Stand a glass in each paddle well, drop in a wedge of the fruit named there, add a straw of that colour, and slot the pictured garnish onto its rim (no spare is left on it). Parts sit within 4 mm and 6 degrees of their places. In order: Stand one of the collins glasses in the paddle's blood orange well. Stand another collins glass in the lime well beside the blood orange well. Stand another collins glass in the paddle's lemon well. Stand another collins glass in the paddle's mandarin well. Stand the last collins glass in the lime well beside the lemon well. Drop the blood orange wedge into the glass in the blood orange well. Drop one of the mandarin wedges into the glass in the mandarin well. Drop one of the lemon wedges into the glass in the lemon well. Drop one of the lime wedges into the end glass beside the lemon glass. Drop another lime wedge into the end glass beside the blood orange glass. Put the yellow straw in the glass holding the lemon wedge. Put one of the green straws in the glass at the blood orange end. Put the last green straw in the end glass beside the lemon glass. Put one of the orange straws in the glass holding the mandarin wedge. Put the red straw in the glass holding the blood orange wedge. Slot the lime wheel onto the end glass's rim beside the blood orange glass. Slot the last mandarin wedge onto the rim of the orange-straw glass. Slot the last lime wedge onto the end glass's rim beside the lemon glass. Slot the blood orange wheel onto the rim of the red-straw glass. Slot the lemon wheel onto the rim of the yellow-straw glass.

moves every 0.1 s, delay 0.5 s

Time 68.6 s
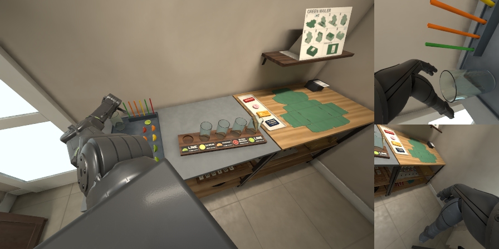C549 R631569210500600500576500565081t513490603i518589604m503590605r489590602l476588586e574518132 L377642402442581491515500401080t512510604i520414605m505412605r492466555l482467550e416586312 E550548

Lt502481501i499509501m500507500
L500500499t502480501i499510501m500509500r500500497
L500498499l501500498
L500488499t502482500r500500498
L502477499r500500498l501500498
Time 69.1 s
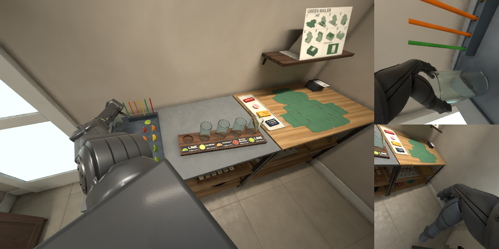C549 R631569210500600500576500565081t513490603i518589604m503590605r489590602l476588586e574518132 L377649402442581491514500401068t512502604i520420605m505421605r492466555l482467550e420589314 E550548

L511471497501503500500r500500498l500500498
L523471493500506500500
L543476487500512500500t499483500r500500498l500500498
L561482482500518500500
L575488478500522500500
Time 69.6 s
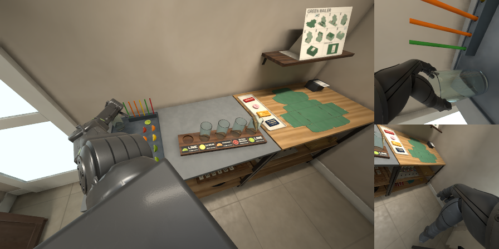C549 R631569210500600500576500565081t513490603i518589604m503590605r489590602l476588586e574518131 L377648402442581491514500401066t513499605i520420606m505421606r492466552l483467547e419589313 E550548

L583493476500525500500r500499498l500499499e488505467
L586496475500525500500e491503473
L587499474500526500500e494502480
L588500474500526499500e496502486
L588500475500526499500
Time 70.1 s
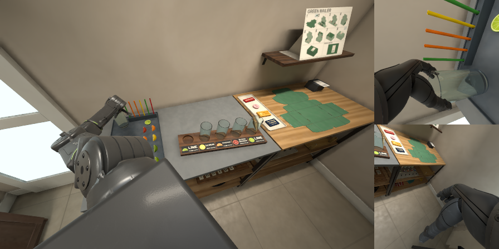C549 R631569210500600500576500565081t513490603i518589604m503590605r489590602l476588586e574518132 L391639399441581499501500400066t513499605i520420606m505421606r492466549l482467545e413588305 E550548

L588501475499526499500
L588501475499526499500t498483500m501509499r500499499l500499499
L588501476499526499500
L587501476500527499500
L587501476500527499500e509501521
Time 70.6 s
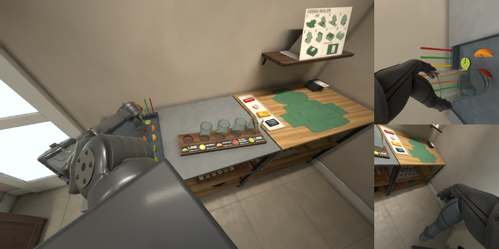C549 R631569210500600500576500565081t513490603i518589604m503590605r489590602l476588586e574518132 L423639391444580519468500405066t513499605i520420606m505421606r492466548l482466544e410590295 E550548

L587501476500527499500
L586501476500526499500
L584502476500526500500
L579503478500524500500
L571504480500522500500
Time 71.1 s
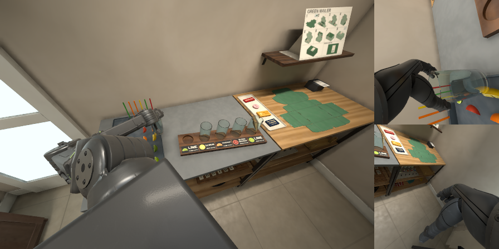C549 R631569210500600500576500565081t513490603i518589604m503590605r489590602l476588586e574518132 L457639383453581537438500422066t512499605i520421606m505421605r492465547l482465543e411591296 E550548

L558506484500518499500
L544507488500515499500
L528506492
hold
hold
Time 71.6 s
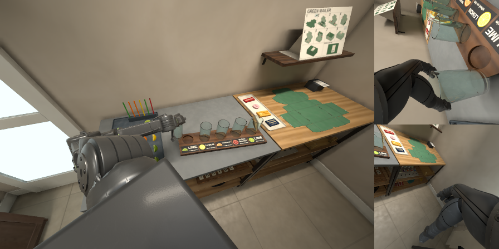C549 R631569210500600500576500565081t513490603i518589604m503590605r489590602l476588586e574518132 L490640375468580550416499446066t512499605i520421606m506421605r492465547l482465543e417593307 E550548

Lt501483500r499499500
hold
hold
L500502499499501500500
L499506498
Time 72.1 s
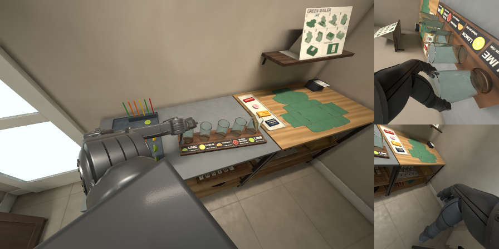C549 R631569210500600500576500565081t513490603i518589604m503590605r489590602l476588586e574518132 L504643372476581554408500460066t512499605i520421606m506421605r492465547l482465543e424596313 E550548

L499508498
L499508499
L499505499
hold
hold
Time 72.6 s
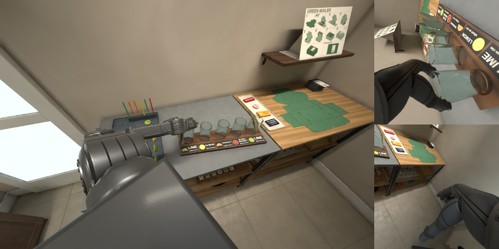C549 R631569210500600500576500565081t513490603i518589604m503590605r489590602l476588586e574518132 L505643372477581554408500461066t513499605i520421606m506421605r491464547l482465543e424596313 E550548

hold
L499503499t500487500i499507500m500507500
L499506499t500496500i500502500m500502500
L499507499t500501500i500499500m500499500
L499506499t500501500i500498500m500498500
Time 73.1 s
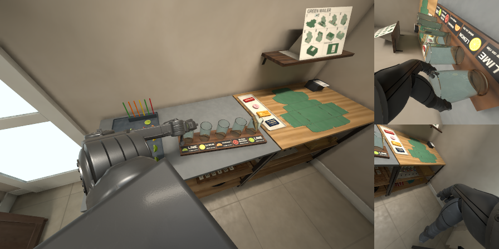C549 R631569210500600500576500565081t513490603i518589604m503590605r489590602l476588586e574518132 L504646372477581554408499461066t513499605i520421606m506421605r491464547l482465543e425597312 E550548

Lt500501500i500498500m500498500
Lt500502500i500498500m500497500
L500499499t500505500i500495500m500494500r500501501l500500501
L500497500t500508499i500494499m500492500r500500503
L500489500i499495499r500501503l500502504
L499481500r500501506l500501503
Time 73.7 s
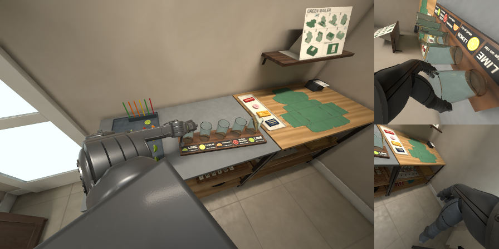C549 R631569210500600500576500565081t513490603i518589604m503590605r489590602l476588586e574518132 L504648372477581554408499461070t513502605i521419606m505419605r491464547l482465543e425598312 E550548

L496474500500498499500l501501505
L491472502499496498500t500498501i500503501m500503500r500501505l501501504
L476480507498488495500t500496501i500505501m500505500
L461491512497480491500t500496501
L448503516496473488500t500496501i500503500m500505500
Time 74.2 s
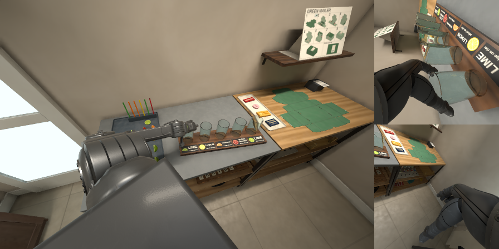C549 R631569210500600500576500565081t513490603i518589604m503590605r489590602l476588586e574518132 L504648372477581554408499461080t513508604i521413605m506412605r491464549l481465544e425598312 E550548

L440510518495470487500i500503499m500505500e486510464
L436515519495468487500i500503500m500505500e489512465
L435517520495467487500t500497500
L434519520495467487500
L434520520495467486500t500497499
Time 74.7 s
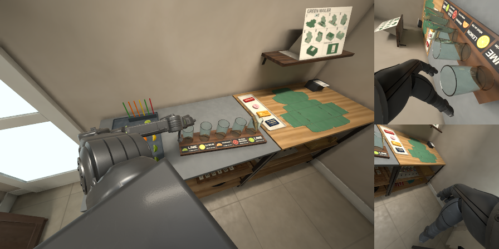C549 R631569210500600500576500565081t513490603i518589604m503590605r489590602l476588586e574518132 L499640373475583550412503452079t513507604i520417606m506414605r491466556l482468550e421594311 E550548

L434521520495467486500t500498501i500502500m500503500r500500499
L434521519495467486500t499500500i500501500m499500500r501500500
L435522519494467486500m500499500
L435522519494467486500t500500499i500499500
L435523519494467487500
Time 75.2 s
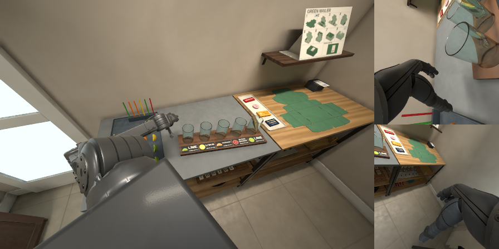C549 R631569210500600500576500565081t513490603i518589604m503590605r489590602l476588586e574518132 L476645380474591533440512421069t513502605i520420606m505420605r491466556l482468550e417599298 E550548

L435524519495467487500r499500500e511507508
L436525519495467487500
L439525518495469487500
L449523515496473489500
L460521511497479492500
